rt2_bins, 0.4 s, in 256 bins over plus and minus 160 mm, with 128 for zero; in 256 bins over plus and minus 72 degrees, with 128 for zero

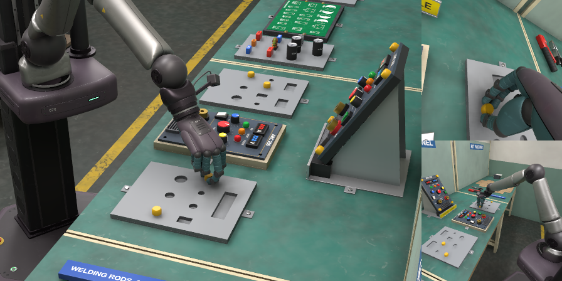R 691 108 28, 0 0 -100, 99 12 0, 13, tips 15 31 125, 25 58 126, 6 59 125, -10 40 64, -21 40 58. Base. Camera 1744 -600 870, -71 48 -51, 56 83 0

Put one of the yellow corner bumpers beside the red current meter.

0 118 153 158 128 128 133 255 128 128 128 128 128 128 128 127 128 128 128 126 128 128 127 128 128 128
